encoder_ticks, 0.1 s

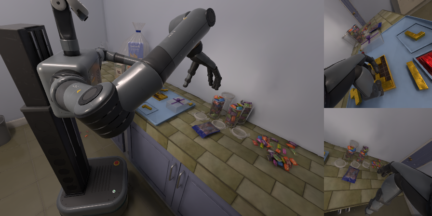R joints 81 78 -44 97 -98 88 -143, 566 -205 1119, 1 0 -100, 100 0 1, 96, tips 17 -11 123, 29 104 124, 6 105 125, -18 105 121. L joints -12 82 1 116 96 -51 -29, 477 378 795, 0 1 -100, -71 71 1, 9, tips 17 -28 108, 26 -64 109, 6 -44 74, -13 -40 66. Torso joints 545. Base. Camera 304 -714 1345, 19 82 -54, 98 -17 8
2965,2941,1546,3151,928,3047,420,96,17,-11,123,29,104,124,6,105,125,-18,105,121,1917,2985,2060,3370,3141,1468,1716,9,17,-28,108,26,-64,109,6,-44,74,-13,-40,66,545,0,0,2048

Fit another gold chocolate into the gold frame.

2965,2940,1546,3150,927,3047,420,96,17,-11,123,29,104,124,6,104,125,-18,105,121,1888,3018,2084,3395,3076,1509,1872,12,17,-25,108,25,-67,109,6,-44,75,-13,-40,66,545,0,0,2048
